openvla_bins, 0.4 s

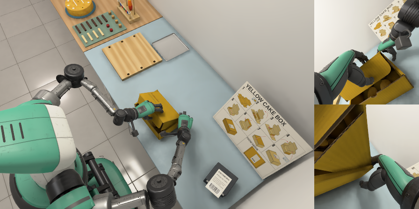R 138 102 1269, 7 17 98, 15 -97 16, 47, tips 15 16 124, 24 77 125, 6 78 125, -10 40 66, -22 40 59. L -8 51 1180, 40 22 89, -77 60 20, 52, tips 15 -13 124, 24 -81 126, 6 -80 125, -10 -40 66, -21 -39 59. Base. Camera 1965, -1 -48 -88

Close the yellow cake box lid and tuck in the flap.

128 128 128 128 128 128 123 128 128 128 128 128 129 128 128 128 128 128 128 128 128 128 123 140 141 148 152 114 133 128 127 128 127 129 128 128 128 128 128 128 129 128 128 128 128 128 128
